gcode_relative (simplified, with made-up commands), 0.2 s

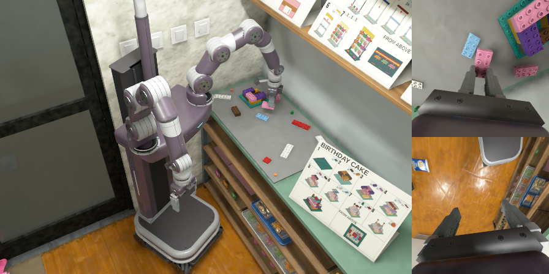R 326 -253 965, 0 0 -100, 0 100 0, 94. L 267 529 912, 1 0 -100, -34 94 0, 25. Base. Camera 977 -924 2231, -44 56 -70, 79 61 -2

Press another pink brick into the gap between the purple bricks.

T2 G91 G1 X-39.8 Y29.3 Z8.5 A-0.2 B-0.1 C-13.0 S14.5
